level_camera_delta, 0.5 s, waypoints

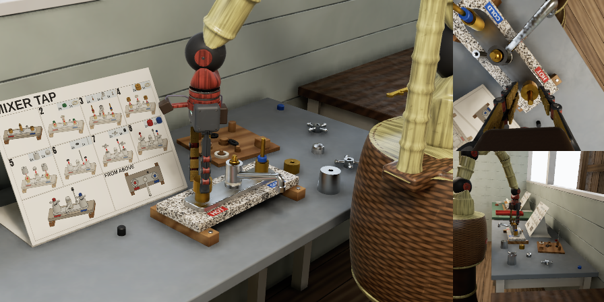R -22 703 1459, 1 100 0, 20 -1 -98, 48. Base. Camera 810, 2 40 92, 100 -4 0

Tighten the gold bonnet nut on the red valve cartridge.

R501499499500488500500 B500500500
